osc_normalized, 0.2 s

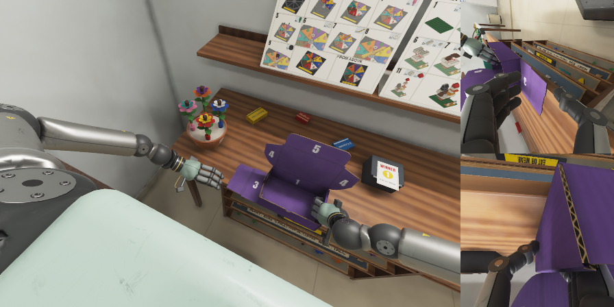R 506 -176 800, 63 6 -77, -16 99 -5, 4, tips 0 -4 142, 23 21 147, 0 18 147, -23 14 146. L 401 242 820, 17 -80 -57, -1 58 -82, 50, tips 0 35 145, 23 -33 147, 0 -33 147, -23 -33 147. Base. Camera 120 33 1501, 52 26 -81, 44 -90 0

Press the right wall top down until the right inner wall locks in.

[0.000, 0.000, 0.000, 0.000, 0.000, 0.000, 0.94, 0.000, -0.085, 0.047, 0.000, 0.057, 0.016, 0.000, 0.057, 0.016, 0.000, 0.041, 0.013, 0.000, 0.000, 0.000, 0.000, 0.000, 0.000, 0.21, 0.000, 0.000, 0.000, 0.000, 0.000, 0.000, 0.000, 0.000, 0.000, 0.000, 0.000, 0.000, 0.000, 0.000, 0.000]
